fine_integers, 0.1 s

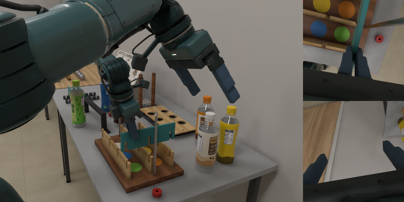R 503 -392 1117, 54 -19 -82, 6 98 -19, 110. L 455 -119 909, 25 1 -97, 2 -100 -1, 7. Base. Camera 178 -758 1262, 44 83 -33, 89 -46 2
50272,-39192,111665,-30,25499,-2684,11000,45485,-11921,90854,-31081,-254,-4031,684,0,0,0

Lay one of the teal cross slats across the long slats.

50266,-39161,111681,-35,25495,-2680,11000,45720,-12095,88053,-31110,-222,-4119,0,16,12,0
